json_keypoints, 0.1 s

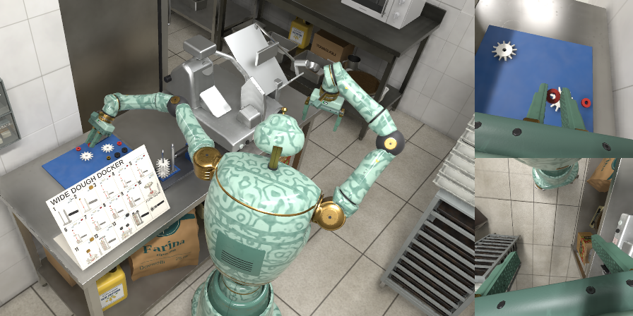R 338 -84 459, 0 0 -100, 0 100 0, 110. L 109 808 108, -63 24 -74, 36 93 1, 20. Base. Camera -979 -215 1498, 67 22 -71, 40 -91 11
{"right": {"points": [337.5, -84.8, 578.6, 337.6, -149.4, 458.4, 337.6, -19.4, 458.8]}, "left": {"points": [184.5, 778.6, 196.8, 116.5, 826.7, 108.0, 102.2, 788.9, 107.7]}, "base": [0.0, 0.0, 0.000]}

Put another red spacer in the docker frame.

{"right": {"points": [337.4, -85.1, 578.6, 337.5, -149.6, 458.3, 337.5, -19.6, 458.9]}, "left": {"points": [193.1, 758.9, 211.0, 117.3, 792.6, 122.4, 110.3, 755.9, 122.3]}}
